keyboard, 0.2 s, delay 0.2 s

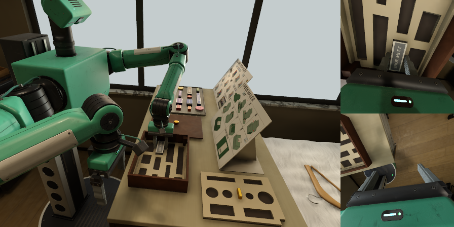R -134 435 390, 1 100 0, -19 0 -98, 110. L -19 618 777, 0 100 0, -100 0 9, 39. Base. Camera 1469, 2 49 87, 100 -4 0

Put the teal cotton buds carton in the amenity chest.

L> r19 w1 z8
